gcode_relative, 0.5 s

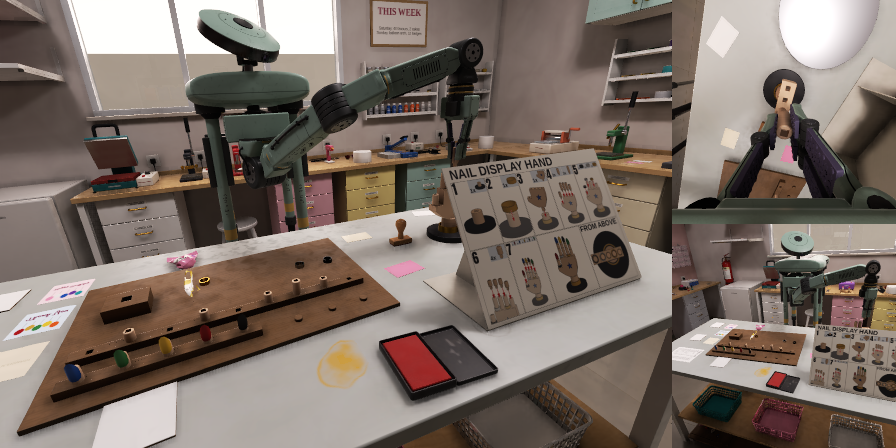R 550 496 250, 0 -1 -100, 92 40 -1, 15. Base. Camera 1282 -126 378, -89 31 -34, 34 94 -6

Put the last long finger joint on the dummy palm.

G91 G1 X-1.3 Y4.3 Z-15.9 A0.2 B-0.2 C0.0 S0.1
